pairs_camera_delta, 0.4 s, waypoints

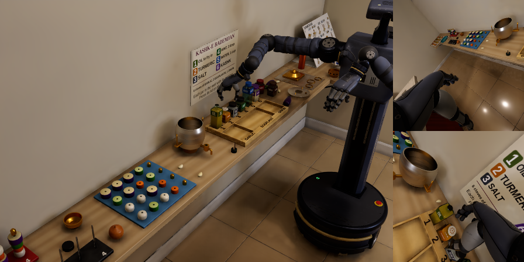R 165 -170 2172, 1 82 57, -99 -7 11, 53, tips 15 13 125, 24 80 126, 6 81 126, -10 40 66, -21 39 60. L 577 -113 1739, -1 85 53, 86 -26 43, 96, tips 15 12 123, 21 -106 124, 4 -106 125, -13 -107 122, -28 -104 102. Base. Camera 1192, 1 -85 -53

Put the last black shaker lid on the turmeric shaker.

R: position x=-34 y=+19 z=-66 rotation rx=-1.9 ry=-2.1 rz=-1.1 thumb thumb_x=+0 thumb_y=+0 thumb_z=+0 index index_x=+0 index_y=+0 index_z=+0 middle middle_x=+0 middle_y=+0 middle_z=+0 ring ring_x=+0 ring_y=+0 ring_z=-1 little little_x=+0 little_y=+0 little_z=+0 | L: position x=+0 y=+0 z=+0 rotation rx=+0.0 ry=-0.1 rz=-0.1 | base forward=+0 left=+0 turn_left=+0.0
